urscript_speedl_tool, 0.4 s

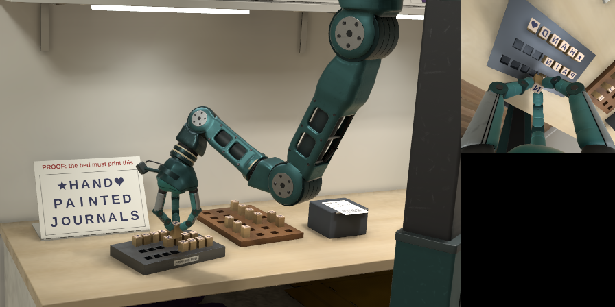R -99 551 1696, 0 99 17, 78 -11 61, 17, tips 0 -17 152, 15 8 152, -15 8 152. Base. Camera 649, 1 22 98, 100 -5 0

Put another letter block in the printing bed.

speedl(in_tool([-0.005, -0.007, 0.012, 0.01, -0.01, -0.03]), a=5)
rq_move(250)
set_thumb([0.000, 0.000, 0.000])
set_index([0.000, 0.000, 0.000])
set_middle([0.000, 0.000, 0.000])
set_base([0.000, 0.000, 0.000])
